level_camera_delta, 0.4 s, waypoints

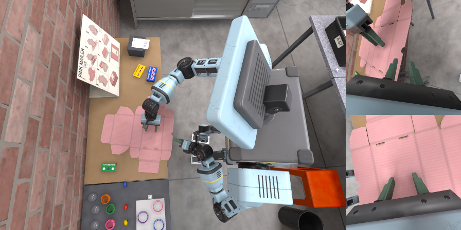R -77 1074 223, -4 90 -42, -100 0 8, 48. L 90 1061 157, -61 67 42, 73 69 -4, 30. Base. Camera 1092, 5 96 29, 100 -6 0

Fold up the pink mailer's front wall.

R502507501501500499500 L489508498 B500500500
